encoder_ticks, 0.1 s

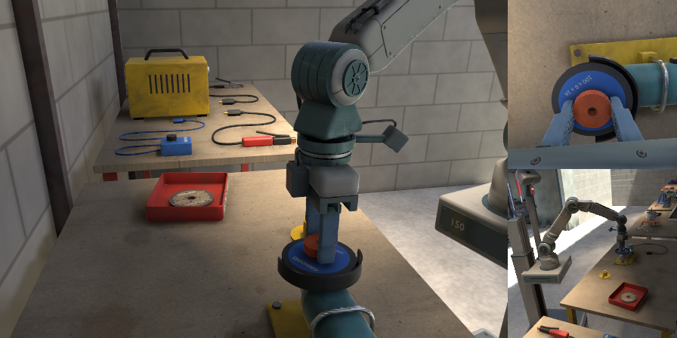R joints 1 33 12 85 -7 62 28, 622 70 121, 0 0 -100, 26 97 0, 41. Torso joints 450. Camera 918 487 424, -40 -84 -36, -90 43 -1
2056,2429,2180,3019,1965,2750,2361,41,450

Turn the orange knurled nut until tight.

2006,2427,2104,3017,2015,2751,2643,31,450
